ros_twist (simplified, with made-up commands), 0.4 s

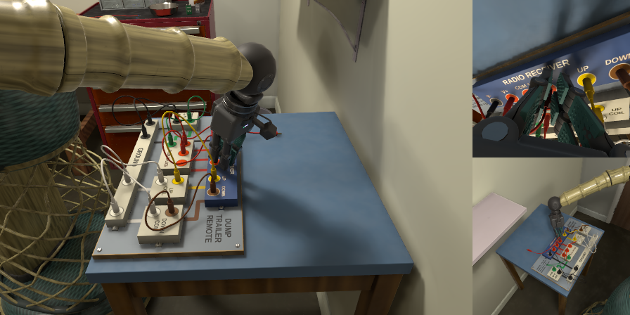R 662 -99 61, -31 16 -94, -44 -90 0, 10. Camera 850 -690 493, -21 79 -58, 97 23 -3

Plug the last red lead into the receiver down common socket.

twist: {linear: {x: 0.000, y: 0.000, z: 0.000}, angular: {x: 0.00, y: 0.00, z: 0.00}}
gripper: {position: 0.000}
